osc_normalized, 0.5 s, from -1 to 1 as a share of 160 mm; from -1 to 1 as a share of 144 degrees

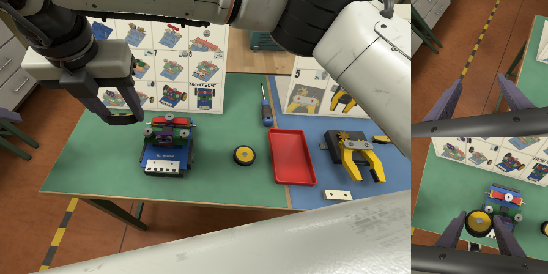R 432 104 166, 19 -2 -98, -15 -99 0, 59. L 517 427 112, 56 13 -82, 24 -97 0, 78. Base. Head -11 56. Camera 139 -14 472, 55 -11 -83, -20 -98 0

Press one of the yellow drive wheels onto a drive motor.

[0.013, -0.454, -0.023, 0.061, 0.111, -0.245, 0.24, 0.000, 0.000, 0.000, 0.000, 0.000, 0.000, -0.22, 0.000, 0.000, 0.000, 0.000, 0.000]
